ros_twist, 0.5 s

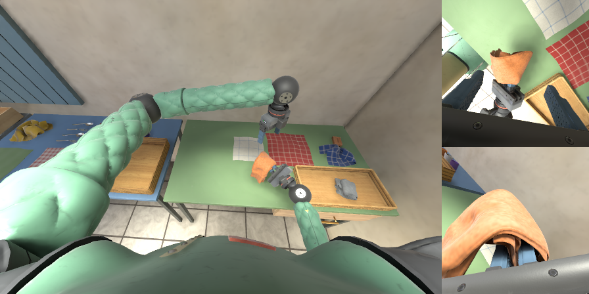R 535 -228 1030, 83 55 -3, 39 -54 75, 8. L 562 -210 1194, -3 -2 -100, 56 -83 0, 90. Base. Head 0 52. Camera 135 -4 1667, 61 0 -79, 0 -100 0

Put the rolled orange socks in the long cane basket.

right_twist: {linear: {x: 0.000, y: 0.000, z: 0.000}, angular: {x: 0.00, y: 0.00, z: 0.00}}
right_gripper: {position: 0.007}
left_twist: {linear: {x: 0.000, y: 0.000, z: 0.000}, angular: {x: 0.00, y: 0.00, z: 0.00}}
left_gripper: {position: 0.090}
cmd_vel: {linear: {x: 0.000, y: 0.000}, angular: {z: 0.000}}
head: {pan: 0.00, tilt: 0.00}
